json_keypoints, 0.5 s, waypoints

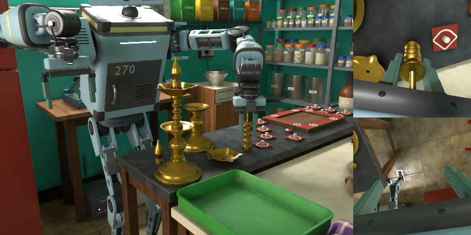R 477 -398 264, 0 0 -100, 0 -100 0, 110. L 579 210 88, -1 0 -100, 57 82 0, 35. Base. Camera 1362 -653 449, -79 55 -26, 57 82 -2
{"right": {"points": [477.0, -398.4, 384.1, 477.4, -333.2, 264.2, 477.4, -463.2, 264.0]}, "left": {"points": [580.1, 209.4, 207.8, 594.9, 232.1, 87.7, 563.7, 187.0, 87.9]}, "base": [0.0, 0.0, 0.000]}

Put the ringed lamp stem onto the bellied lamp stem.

{"right": {"points": [476.8, -398.3, 384.8, 476.8, -333.3, 264.8, 476.8, -463.3, 264.9]}, "left": {"points": [549.6, 182.9, 314.1, 547.6, 205.0, 194.1, 551.4, 160.2, 194.2]}, "base": [0.0, 0.1, 0.000]}
